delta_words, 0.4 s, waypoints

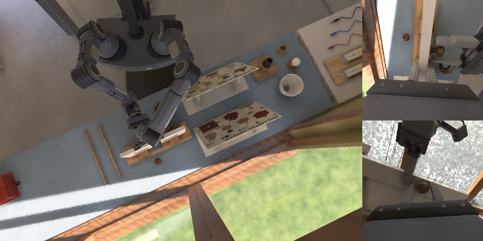R -190 1278 86, 42 0 -91, -82 -44 -37, 40. L -135 1278 74, -2 100 -1, -41 0 91, 19. Base. Camera 1520, 0 99 14, 100 0 0

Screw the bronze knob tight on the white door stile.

R down 1 tipnear 21 tipleft 46 L right 0 close 18 B500500500
